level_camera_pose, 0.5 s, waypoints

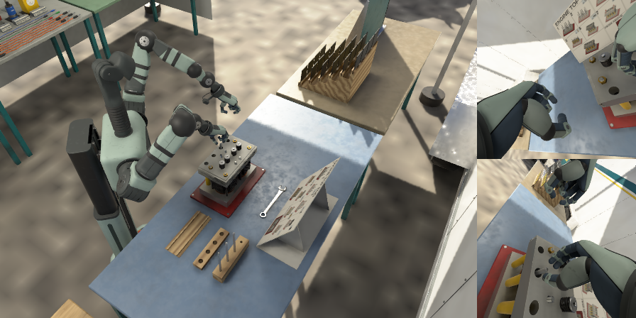R -101 1187 1197, 9 100 1, 88 -8 46, 18, tips 13 24 104, 20 54 105, 5 54 105, -8 34 55. L -54 1146 1335, 1 100 0, -100 1 9, 14, tips 14 -21 90, 14 -59 91, 5 -36 62, -8 -34 56. Base. Camera 1428, -1 74 68, 100 1 0
R475797549509600501588492546018t500500500i500500500m500500500r500500500 L487787584501600500400501509014t500500500i500500500m500500500r500500500 B500500500

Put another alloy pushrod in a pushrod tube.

R476792543508600501586492551023t500498500i500503500m500503500 L487787584500600500400500509014i500501500
